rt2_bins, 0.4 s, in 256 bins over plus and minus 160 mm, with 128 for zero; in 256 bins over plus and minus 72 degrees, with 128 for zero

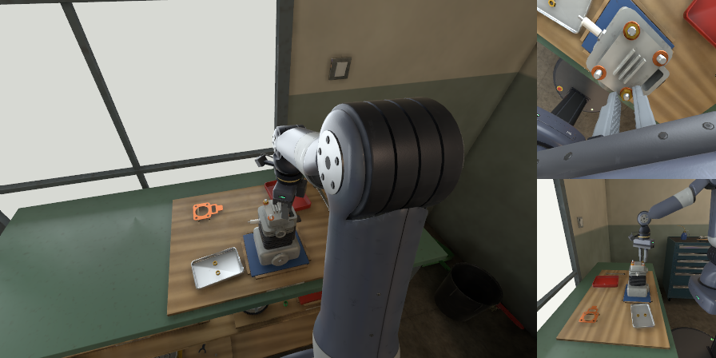R 468 -28 234, -1 0 -100, 84 -54 -1, 19. Base. Camera 23 133 757, 73 -18 -65, -24 -97 0

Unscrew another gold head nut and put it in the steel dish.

0 128 128 128 128 128 150 255 128 128 128
